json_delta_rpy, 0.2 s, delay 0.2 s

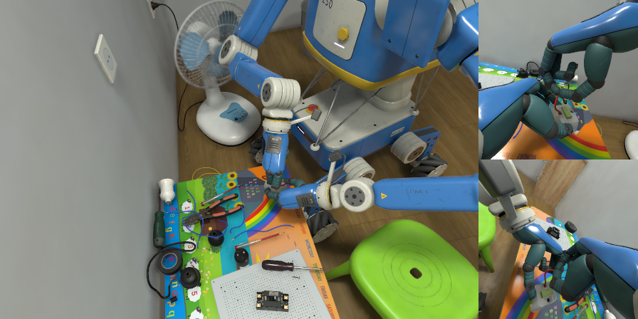R 391 181 305, -1 6 -100, 71 70 3, 0, tips 18 40 107, 19 51 109, 6 45 63. L 387 166 263, 3 -82 -57, -100 -4 0, 26, tips 15 -18 124, 15 -73 125, 6 -45 63. Base. Camera 609 566 950, -20 -60 -77, -90 43 -11

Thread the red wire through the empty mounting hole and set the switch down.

{"right": {"position": {"x": -4.8, "y": -3.6, "z": -0.7}, "rotation": {"roll": -0.4, "pitch": -0.7, "yaw": 0.1}}, "left": {"grip": 0.11}}
